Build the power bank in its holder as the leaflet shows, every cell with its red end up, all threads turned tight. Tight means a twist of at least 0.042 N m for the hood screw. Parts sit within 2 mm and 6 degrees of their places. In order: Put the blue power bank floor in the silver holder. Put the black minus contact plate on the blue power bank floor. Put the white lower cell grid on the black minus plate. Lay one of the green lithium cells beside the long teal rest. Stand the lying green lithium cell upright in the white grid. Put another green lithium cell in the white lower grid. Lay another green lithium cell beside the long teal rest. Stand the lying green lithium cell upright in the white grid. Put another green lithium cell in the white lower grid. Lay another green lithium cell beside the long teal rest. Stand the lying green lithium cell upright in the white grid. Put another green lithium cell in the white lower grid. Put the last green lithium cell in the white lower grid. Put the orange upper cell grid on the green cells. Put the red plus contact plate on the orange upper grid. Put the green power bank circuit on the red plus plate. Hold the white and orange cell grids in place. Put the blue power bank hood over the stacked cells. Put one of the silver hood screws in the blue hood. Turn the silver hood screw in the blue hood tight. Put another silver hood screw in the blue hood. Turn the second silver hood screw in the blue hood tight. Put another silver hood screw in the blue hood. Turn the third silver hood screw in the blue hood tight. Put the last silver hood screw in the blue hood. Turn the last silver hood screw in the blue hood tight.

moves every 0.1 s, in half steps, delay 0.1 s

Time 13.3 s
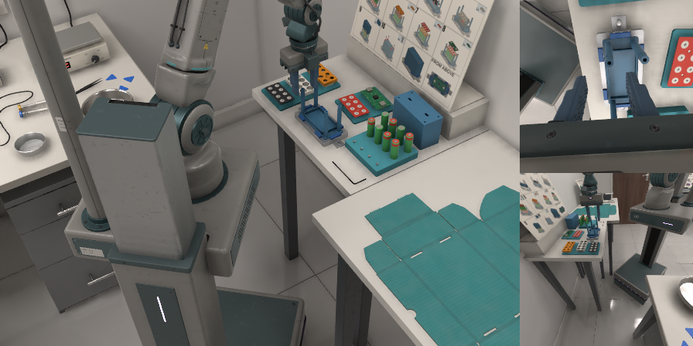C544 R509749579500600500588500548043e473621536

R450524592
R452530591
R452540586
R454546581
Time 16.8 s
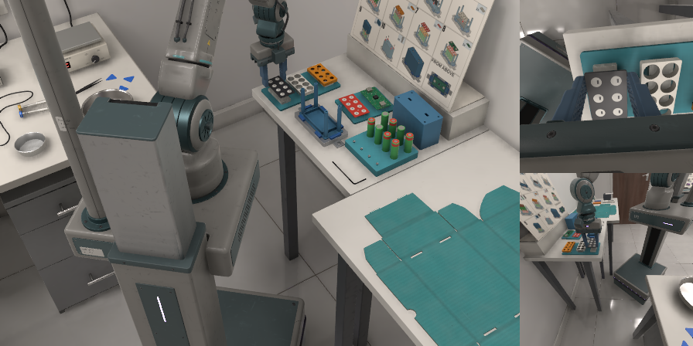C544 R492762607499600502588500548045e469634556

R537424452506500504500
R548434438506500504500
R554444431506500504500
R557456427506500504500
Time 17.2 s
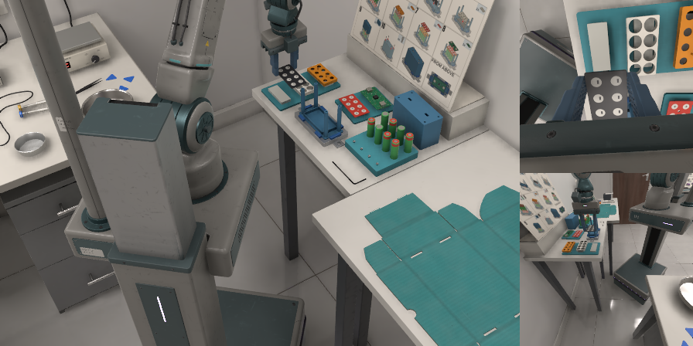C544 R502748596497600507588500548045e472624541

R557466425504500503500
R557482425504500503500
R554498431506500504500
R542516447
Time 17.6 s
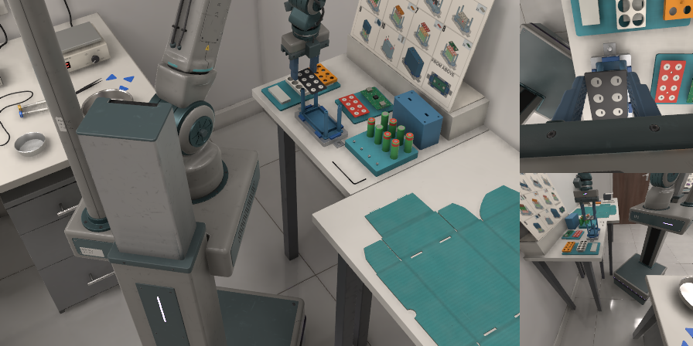C544 R514743580494599511588500548045e478620529

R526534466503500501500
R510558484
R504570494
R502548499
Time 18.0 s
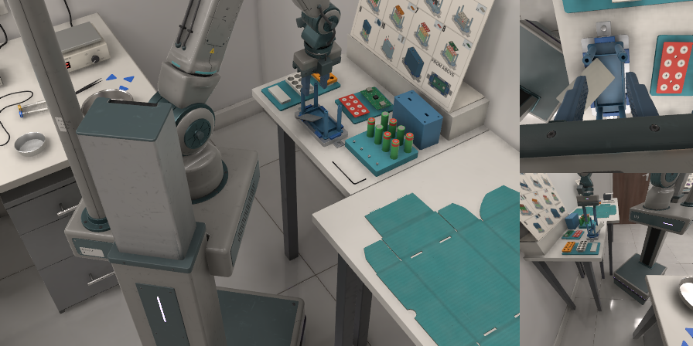C544 R518754576494599512588500548042e486624531

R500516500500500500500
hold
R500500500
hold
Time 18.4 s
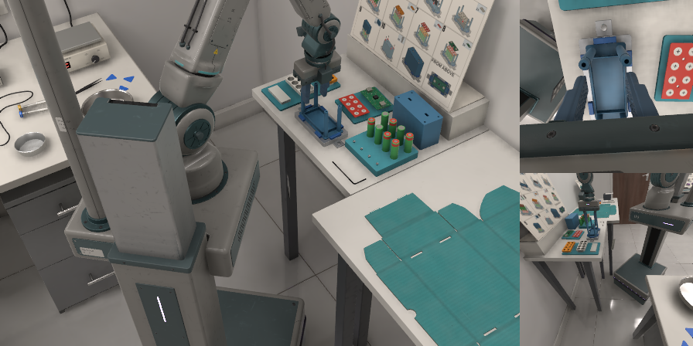C544 R518756576494599512588500548042e487625532

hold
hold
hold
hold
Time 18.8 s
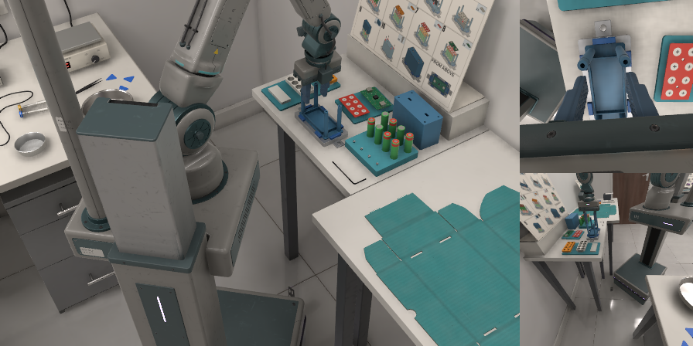C544 R518756576494599512588500548042e487625532

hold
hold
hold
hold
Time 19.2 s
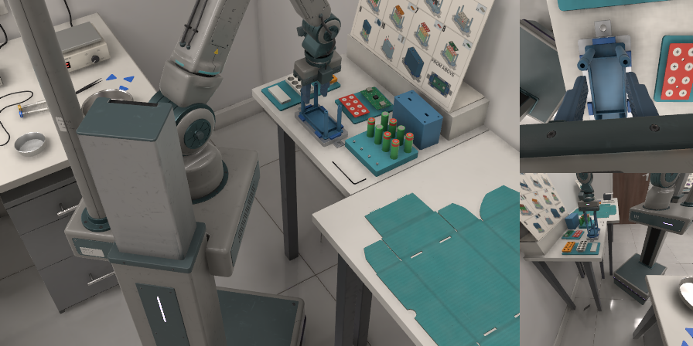C544 R518756576494599512588500548042e487625532

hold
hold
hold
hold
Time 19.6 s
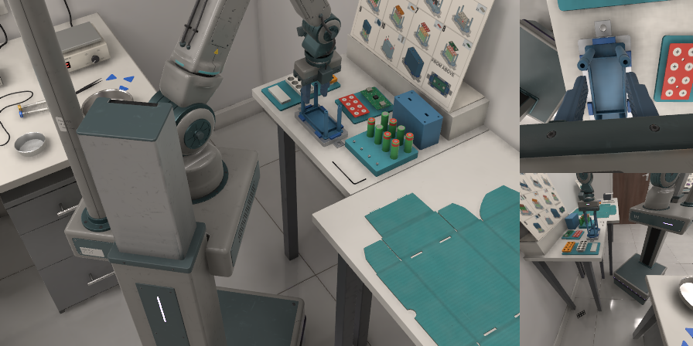C544 R518756576494599512588500548042e487625532

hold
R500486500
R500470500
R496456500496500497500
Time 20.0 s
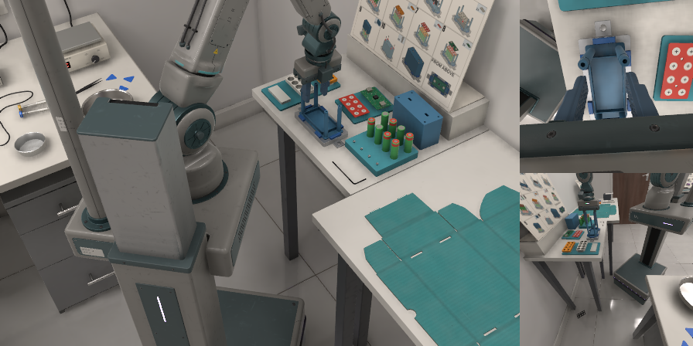C544 R518753576494599512588500548042e485624531

R487452500491500495510
R462454500482500491500
R438460500474500488520
R419468502471500485500
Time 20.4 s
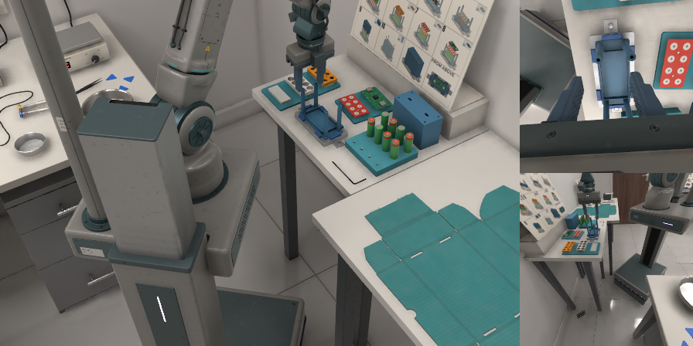C544 R511744576500600501588500548068e472619531

R412476501468500484516
R411484498467500482500
R410486500467500482506
R408490501466500483500
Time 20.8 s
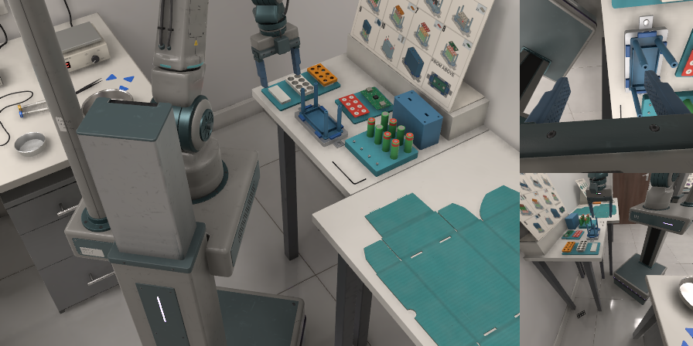C544 R492739575513597478587499548090e457617535

R410496500466500485500
R410500500468500484500
R414504500471500485500
R426508502474500486500
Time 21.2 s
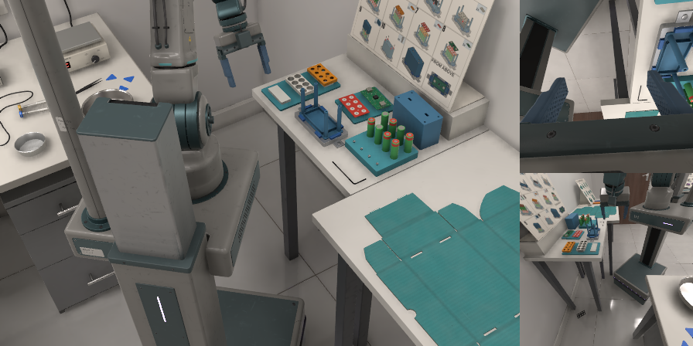C544 R473739575524587457587499549090e446621543

R441514501477500489500
R462516500483500492500
R479516499491500495500
R492510497
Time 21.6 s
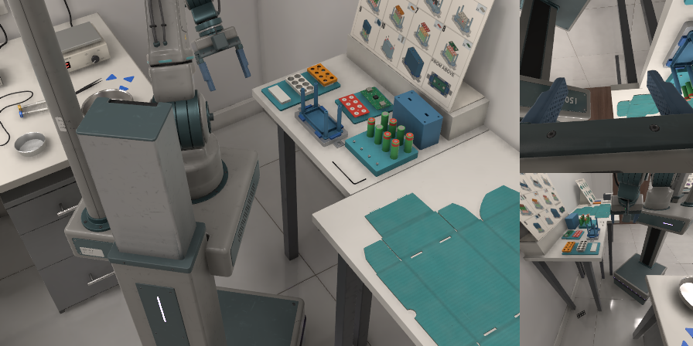C544 R464742575530579447587499549090e441626551

R497504499
hold
hold
B497500500
B488500500
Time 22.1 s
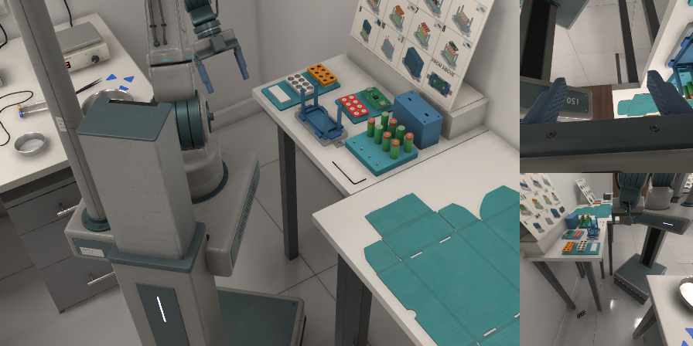C544 R463743575530579447587499549090e440627551

B475500500
B462500500
R498498496500500500500 B451500500
R499500498 B443500500
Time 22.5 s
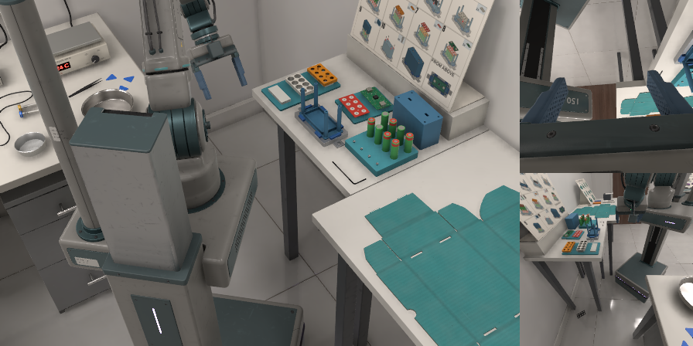C544 R461743563530579447587500549090e437627537

B437500500
B435500500
B436500500
B440500500
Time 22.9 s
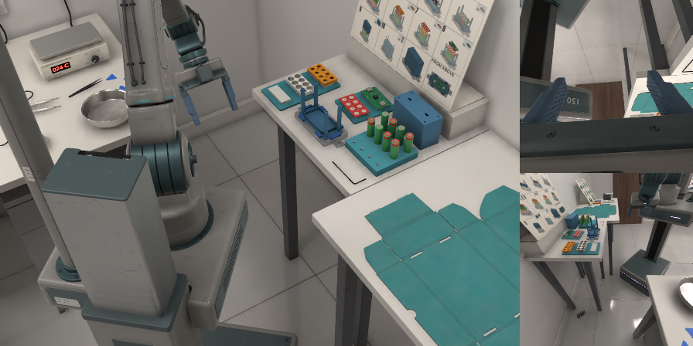C544 R455743537530579447587500549090e432627511

B446500500
B455500500
B467500500
B480500500
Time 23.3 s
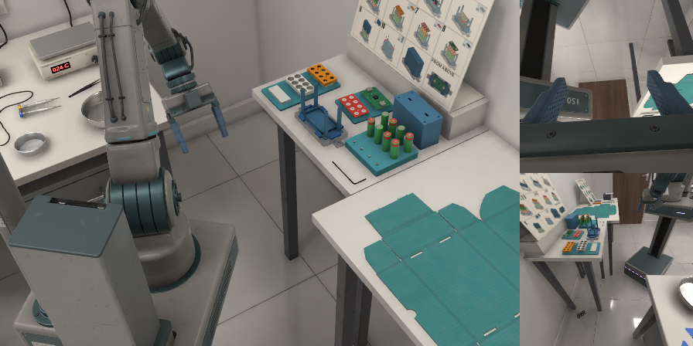C544 R451743516530579447587500549090e428627492

hold
hold
hold
hold
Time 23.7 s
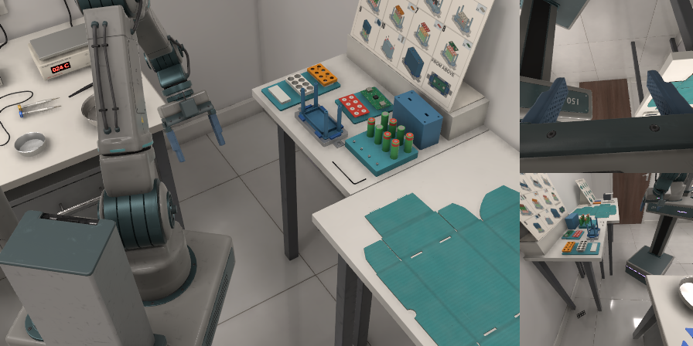C544 R450743513530579447587500549090e428627490

hold
hold
R501502502503504501520
R502502504505510502500
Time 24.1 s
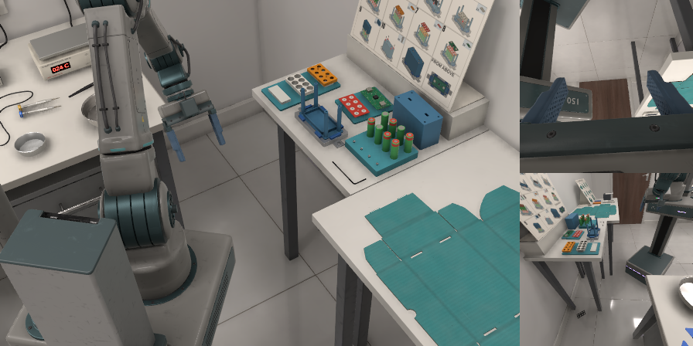C544 R450743513530579447587500548090e428627490

R503504507509520505500
R502506510511526506500
R503508512516530506500
R503508512518534505500
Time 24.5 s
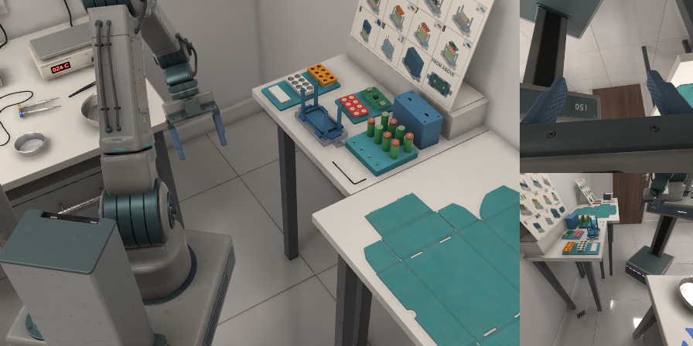C544 R451744515519584449594500535109e431626490

R503508512518536505500
R503508512517534503500
R503508512519534502500
R501508513518534500500
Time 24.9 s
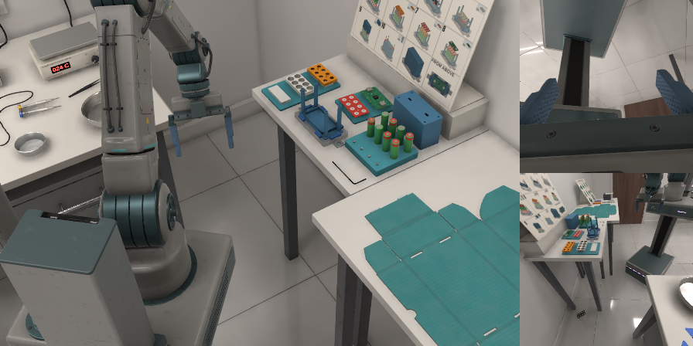C544 R451746518505590457599500510110e435625488

R503508512518534500500
R502508514517534499500
R504508514519534498500
R503508512518534496500
